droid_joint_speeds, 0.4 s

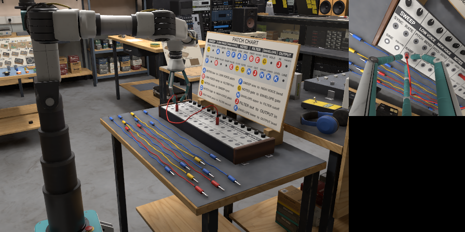R joints 89 12 -105 67 -86 75 -48, 582 43 120, 0 0 -100, 21 -98 0, 27, tips 0 -20 200, 17 10 200, -18 10 199. Torso joints 449. Base. Camera -19 -1447 607, 34 88 -34, 93 -37 -2

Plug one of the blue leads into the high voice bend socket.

[0.29, 0.30, 0.07, 0.43, 0.03, 0.20, 0.21, 0.85, 0.000, 0.000, 0.000, 0.000, 0.000, 0.000, 0.004, -0.002, -0.001, 0.000, 0.000, 0.000, 0.000]
